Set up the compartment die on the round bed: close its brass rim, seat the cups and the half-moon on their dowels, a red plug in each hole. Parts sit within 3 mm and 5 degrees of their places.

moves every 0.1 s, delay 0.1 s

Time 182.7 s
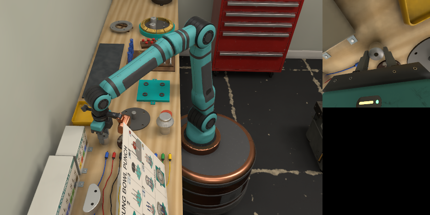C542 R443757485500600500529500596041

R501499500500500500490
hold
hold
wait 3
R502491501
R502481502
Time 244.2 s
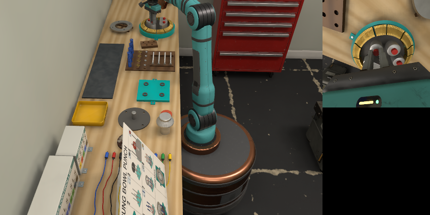C542 R490744733499600501431499572016

hold
hold
R500505499
R500500499500500500515
R501499499
R501499499500500500500
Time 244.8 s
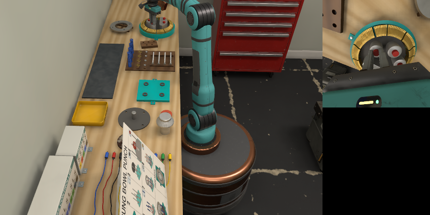C542 R490746734500600501431499572025

hold
R501498498
R501492498
R501484499
R501468500
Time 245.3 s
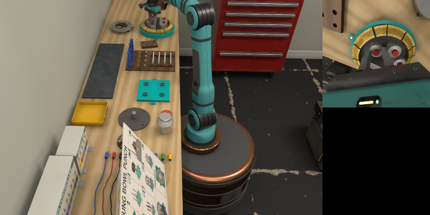C542 R490745733500600500431500572031

R500455502
R500445505
R500443508500500500540
R500450509500500500540
R501460507500500500540
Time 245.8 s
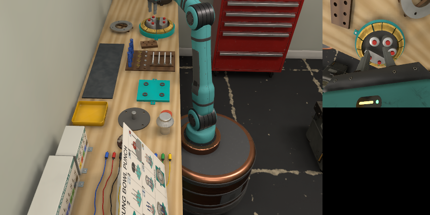C542 R490725736500600501431499572047

R501473505500500500540
R501482503500500500533
hold
hold
hold
